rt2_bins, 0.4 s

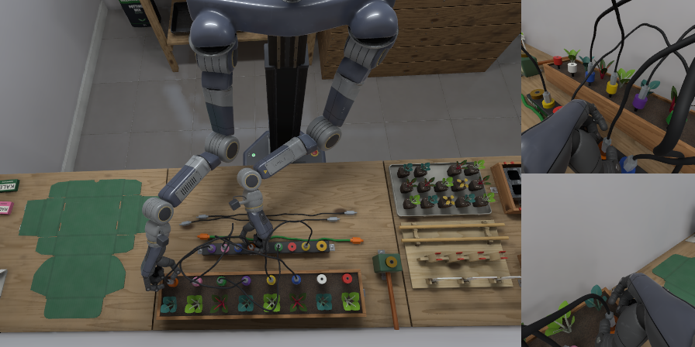R 684 -393 134, 56 43 -71, 61 -79 0, 14, tips 17 26 108, 17 67 108, 6 44 72, -10 40 65, -22 39 58. L 572 -150 69, 55 -44 -71, -62 -78 0, 15, tips 17 -25 108, 17 -67 108, 6 -43 74, -10 -40 63, -22 -39 58. Base. Camera 734 -61 1143, -37 -4 -93, 2 100 -5

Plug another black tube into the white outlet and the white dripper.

0 102 114 164 128 128 128 219 128 128 128 128 128 128 128 128 128 128 128 128 128 128 129 101 148 164 128 128 128 218 128 127 128 128 128 128 128 128 128 128 128 129 128 127 128 128 128 128
